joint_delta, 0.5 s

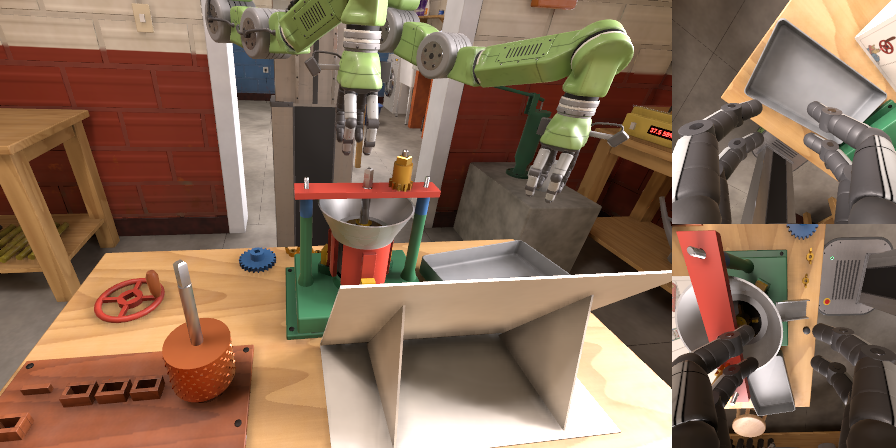R joints -33 -12 83 44 115 154 -33, 440 32 307, -1 -1 -100, -100 -1 1, 56, tips 19 -36 147, 18 36 147, -18 36 147, -18 -36 146. L joints 31 -6 69 39 133 129 -127, 472 433 221, 0 0 -100, 65 -76 0, 43, tips 18 30 147, 18 -29 146, -18 -29 146, -18 29 147. Torso joints 795. Base. Camera 1051 -90 490, -85 14 -50, 13 99 5

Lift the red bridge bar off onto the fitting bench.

R530722333405588392558501t500500500i500501500m500500500r500500500 L501497503502499501499499t500500500i500500500m500500500 B500500500
